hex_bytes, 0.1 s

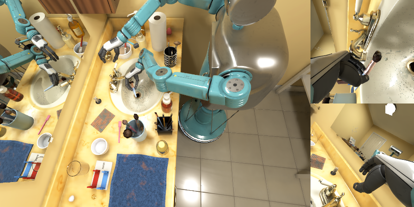R -314 655 575, -38 89 -25, -83 -45 -34, 38, tips 15 21 124, 21 73 125, 5 74 125. L -213 842 498, 2 78 -63, 95 19 26, 9, tips 15 -34 123, 21 -58 125, 4 -58 125. Base. Camera 859, -7 91 41, 100 8 0

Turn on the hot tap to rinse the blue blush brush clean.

8008008008008008009AD800800800800800800800800800800800800800800800FFF800800800800800800800800800800800800
